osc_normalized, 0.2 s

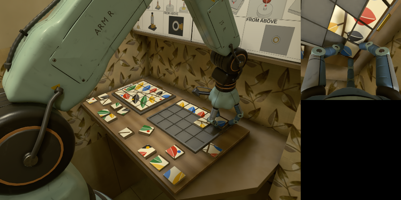R 501 -152 840, 16 4 -99, 93 -34 14, 45, tips 0 -28 145, 27 16 146, -28 15 146. Base. Camera -103 -288 1294, 70 50 -51, 54 -84 -9

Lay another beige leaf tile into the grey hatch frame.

[0.000, 0.000, 0.000, 0.000, 0.000, 0.000, 0.62, 0.000, 0.000, 0.000, 0.000, 0.000, 0.000, 0.000, 0.000, 0.000, 0.000, 0.000, 0.000]
